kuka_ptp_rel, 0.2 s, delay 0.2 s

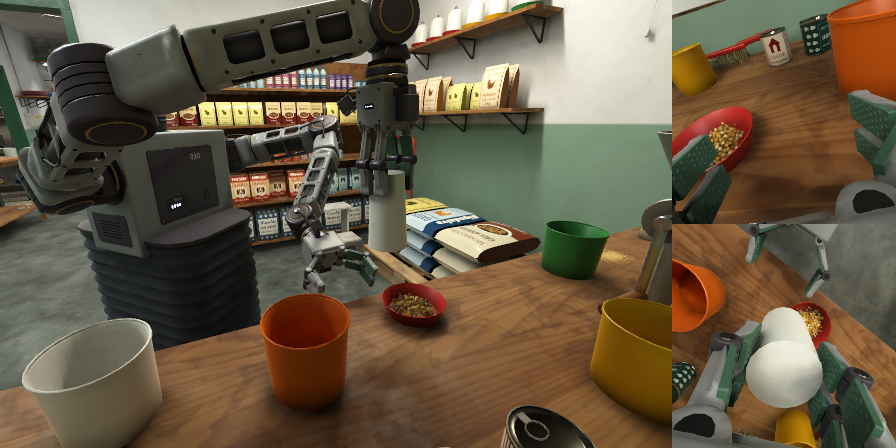R joints 117 16 -101 52 -69 101 -119, 703 -121 270, 4 0 -100, 44 90 2, 53. L joints 105 21 -123 108 -1 -41 -65, 633 -115 54, 75 -59 -31, -62 -79 0, 112. Torso joints 260. Camera 815 -613 369, -36 87 -33, 93 38 -2

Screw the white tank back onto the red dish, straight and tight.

R: PTP_REL {A1 -4.30, A2 -4.68, A3 -0.64, A4 -7.13, A5 -1.00, A6 -1.64, A7 -2.62}
R: GRIP(45.7)
L: PTP_REL {A1 0.09, A2 3.38, A3 -0.64, A4 -0.67, A5 -1.00, A6 2.11, A7 -0.04}
